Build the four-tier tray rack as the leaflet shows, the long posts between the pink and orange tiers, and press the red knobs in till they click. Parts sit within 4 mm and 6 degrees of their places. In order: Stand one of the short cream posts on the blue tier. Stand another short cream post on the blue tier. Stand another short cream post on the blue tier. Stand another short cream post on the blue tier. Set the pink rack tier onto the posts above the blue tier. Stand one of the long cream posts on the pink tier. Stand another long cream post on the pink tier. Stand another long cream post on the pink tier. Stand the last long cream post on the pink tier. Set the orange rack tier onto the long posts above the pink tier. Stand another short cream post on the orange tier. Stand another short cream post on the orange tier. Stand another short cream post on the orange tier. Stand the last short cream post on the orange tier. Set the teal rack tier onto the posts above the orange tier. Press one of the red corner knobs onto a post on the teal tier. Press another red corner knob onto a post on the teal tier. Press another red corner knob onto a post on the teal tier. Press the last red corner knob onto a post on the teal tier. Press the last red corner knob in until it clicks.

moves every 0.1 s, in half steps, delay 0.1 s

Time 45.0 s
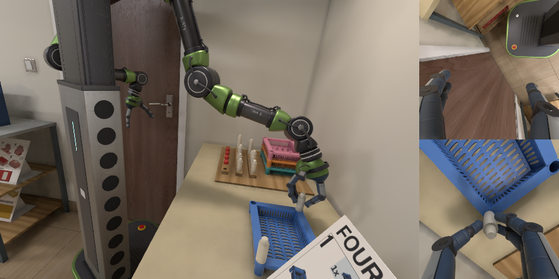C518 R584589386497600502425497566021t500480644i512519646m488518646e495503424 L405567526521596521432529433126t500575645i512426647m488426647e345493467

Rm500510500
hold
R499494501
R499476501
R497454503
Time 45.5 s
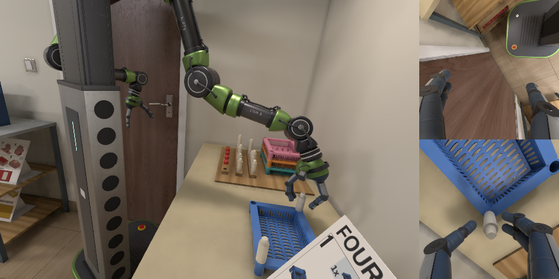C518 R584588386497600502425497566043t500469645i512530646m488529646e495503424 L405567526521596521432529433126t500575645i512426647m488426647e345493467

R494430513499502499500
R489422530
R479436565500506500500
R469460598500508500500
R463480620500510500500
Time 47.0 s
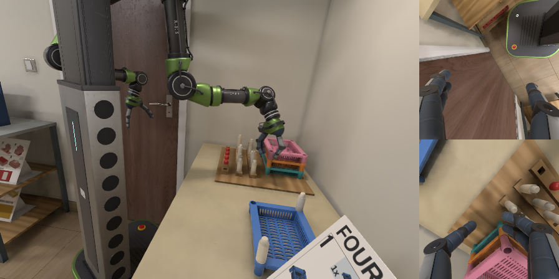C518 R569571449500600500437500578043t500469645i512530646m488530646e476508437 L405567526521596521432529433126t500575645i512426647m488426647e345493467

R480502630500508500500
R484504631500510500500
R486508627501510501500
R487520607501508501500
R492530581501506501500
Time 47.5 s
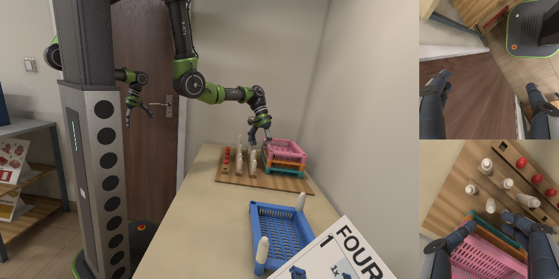C518 R566572474501600499442501582043t500469645i512530646m488530646e483507444 L405567526521596520432529433126t500575645i512426647m488426647e345493467

R493532547
R497526521
hold
R500506500501500499500
hold
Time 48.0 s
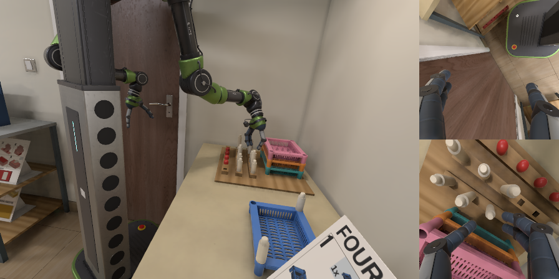C518 R565578485500600500445500583043t500469645i512530646m488530646e487505449 L405567527521596520432529433126t500575645i512426647m488426647e345493467

hold
hold
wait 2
R497498497
hold
hold
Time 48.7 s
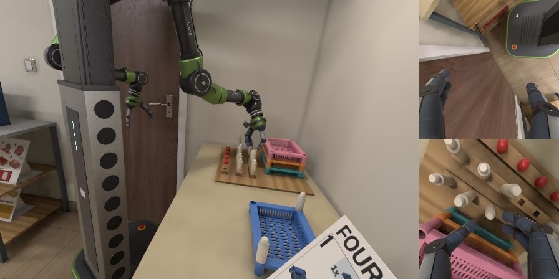C518 R565578485500600500445500583043t500469645i512530646m488530646e487505449 L405567526521596520432529433126t500575645i512426647m488426647e345493467

hold
R499516499t500503500i500496500m500497500
R500536497t500504500i500495500m500496500
R500556497
R500564497t500505499i500497499m500497499
R499554499t500501500i500499500m500499500
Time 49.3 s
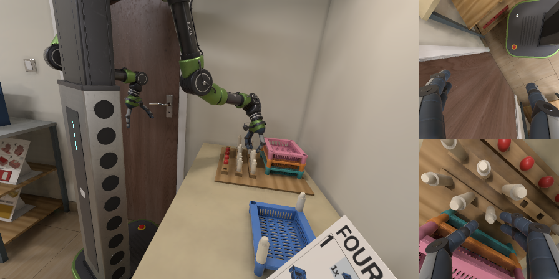C518 R565583485500600500445500583036t500473645i512526646m488526646e488504450 L405567526521596520432529433126t500575645i512426647m488426647e345493467

R499536499t500504499i500496499m500497499
R499516499t500499501i500500501m500500501
Rt500503500i500497500m500498500
Rt500498501i500502501m500501501
hold
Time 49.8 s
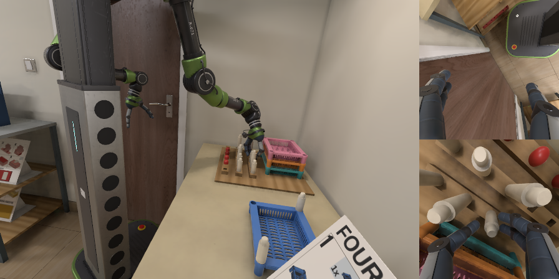C518 R565591485500600500445500583031t500476645i512523646m488524646e491504451 L405567526521596520432529433126t500575645i512426647m488426647e345493467

hold
Rt500508500i500491500m500492500
Rt500512500i500488500m500488500
Rt500512500i500487500m500488500
Rt500502499i500497499m500498499
Rt500507497i500493497m500495498
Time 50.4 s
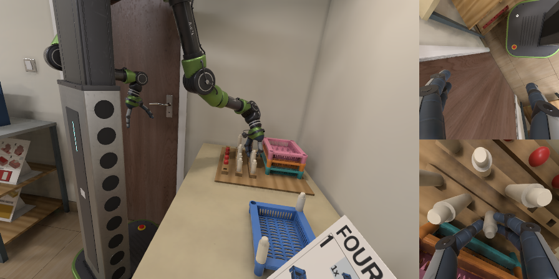C518 R565591485500600500445500583015t500483646i512515648m488516647e490504451 L405567526521596520432529433126t500575645i512426647m488426647e345493467

R499500499t500516492i500488494m500489495
Rt500520490i500485493m500485494
Rt500518491
R499490499i500484493m500485494
R499474499501498501500i500483493
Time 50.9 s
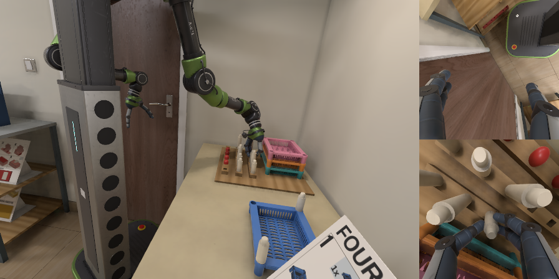C518 R565591485500600500445500583012t500486643i512515646m488515646e490504451 L405567526521596520432529433126t500575645i512426647m488426647e345493467

R499448499500500503500t500517493
R500422497500506500500
R504402490500510500500
R504388477500512500500
R503392455499514501500
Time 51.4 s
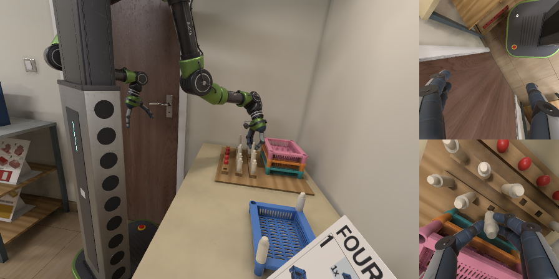C518 R565577484500600500447500585012t500486644i512515646m488515646e488505449 L405567526521596520432529433126t500575645i512426647m488426647e345493467

R497406428500514500500
R489436401499514501500
R478466384500514500500
R472492375499516501500
R468510374500516500500
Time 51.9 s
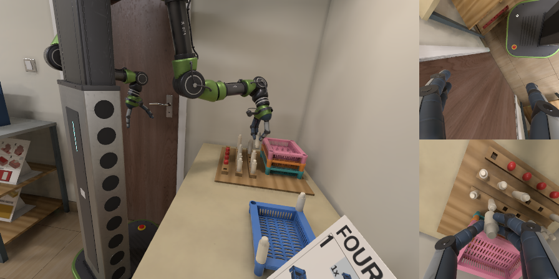C518 R563562466500600501457499590012t500486644i512515646m488515646e481507442 L405567526521596520432529433126t500575645i512426647m488426647e345493467

R468520374500514500500
R465524374500514500500
R465526377497514500500
R465528377497514500500
R468530377497514500500
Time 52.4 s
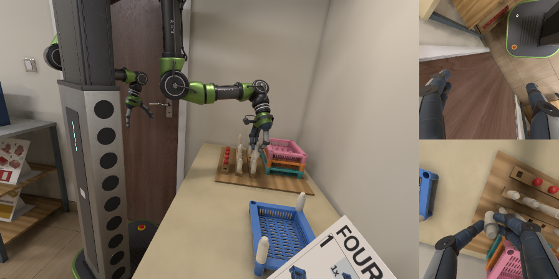C518 R557566439499600501467499594012t500486644i512515646m488515646e469508434 L405567526521596520432529433126t500575645i512426647m488426647e345493467

R469528376499514499500
R472526375499514499500
R472524375499514499500
R473524374497516500500
R476522374497516500500
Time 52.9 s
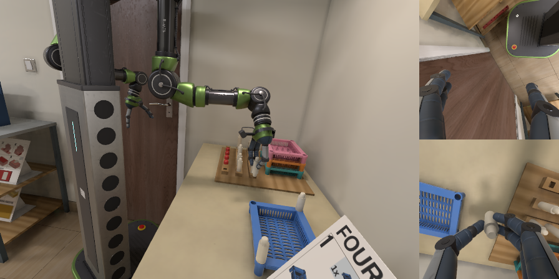C518 R550572412500600501477499597012t500486644i512515646m488515646e461508434 L405567526521596520432529433126t500575645i512426647m488426647e345493467

R480526385497514500500
R486532407499510499500
R489536437
R495532466
R498522487
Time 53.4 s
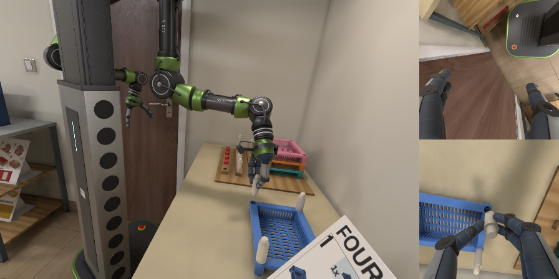C518 R547579392500600501485499599012t500486644i512515646m488515646e463508435 L405567526521596520432529433126t500575645i512426647m488426647e345493467

hold
hold
hold
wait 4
R500500503
hold
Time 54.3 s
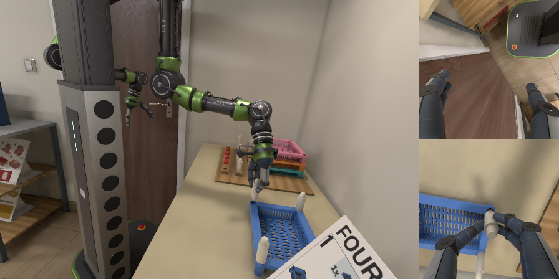C518 R547581391500600500485499599012t500486644i512515646m488515646e464508434 L405567526521596521432529433126t500575645i512426647m488426647e345493467

hold
hold
R500510500503502500500t500516494m500485494
R499520499
R499528499503500500500
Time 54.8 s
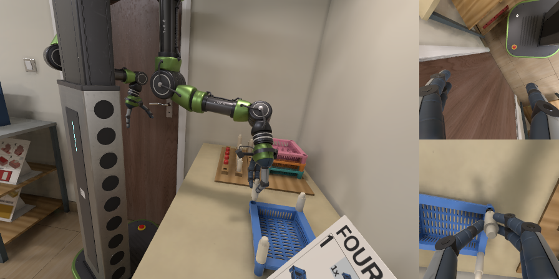C518 R547582391500600501486499599012t500486644i512515646m488515646e464508434 L405567526521596520432529433126t500575645i512426647m488426647e345493467

R499528499503500500500
R499526499
R499524499
R500516500
hold
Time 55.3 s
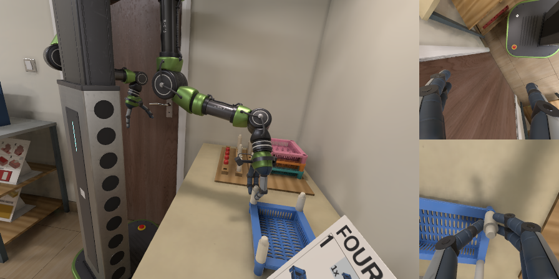C518 R547588391500600503486497599012t500486644i512515646m488515646e466508434 L405567526521596520432529433126t500575645i512426647m488426647e345493467

hold
hold
hold
R500500500
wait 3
R500500500
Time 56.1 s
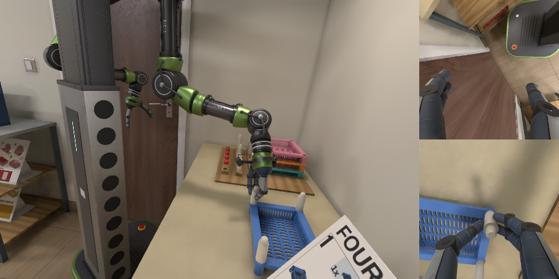C518 R547588391500600503486497599012t500486644i512515646m488514646e466508434 L405567526521596520432529433126t500575645i512426647m488426647e345493467

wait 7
Rt500513494i500486494m500488495
Rt500505498i500495498m500495498
Rt500499500i500501500m500501500
Rt500498500i500502500m500502500
Rt500497500i500503500m500503500
Rt500496500i500504500m500504500
Rt500488500i500512500m500512500
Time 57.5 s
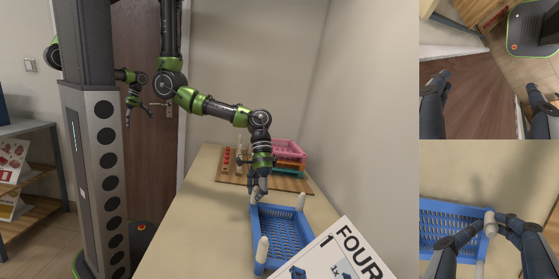C518 R547588391500600503486497599018t500482644i512518646m488517646e466508434 L405567526521596520432529433126t500575645i512426647m488426647e345493467

Rt500488501i500512500m500512501
Ri500509500
hold
R500496500t500498500
R499480501
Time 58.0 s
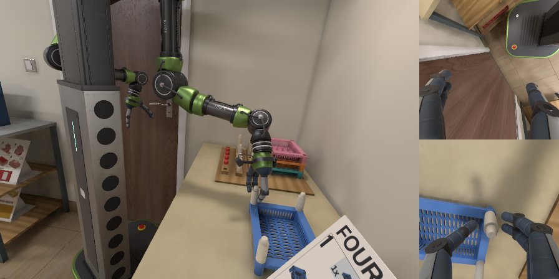C518 R547588391500600503486497599042t500470645i512529646m488529647e466508434 L405567526521596521432529433126t500575645i512426647m488426647e345493467

R499460501
R505438510
R514424520500502500500
R534434549501506499500
R554454575500508497500
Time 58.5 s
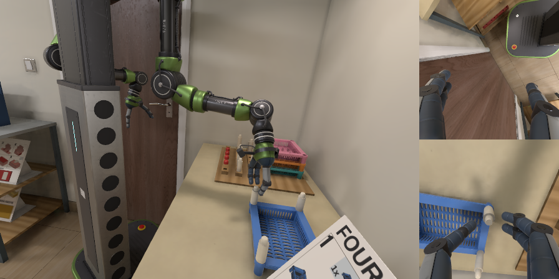C518 R548579392500600503486498599043t500469645i512530646m488530647e465508434 L405567526521596521432529433126t500575645i512426647m488426647e345493467

R569470594501510496500
R575476602501512496500
R575478605503512497500
R574478604503512497500
R574476604503512497500
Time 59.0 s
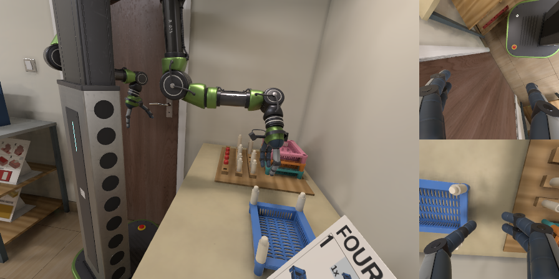C518 R562571411503600502494498600043t500469645i512530646m488530647e473508433 L405567526521596521432529433126t500575645i512426647m488426647e345493467

R572474602504512496500
R572472602503512494500
R572472602503510494500
R572472602501510496500
R572472602503512497500
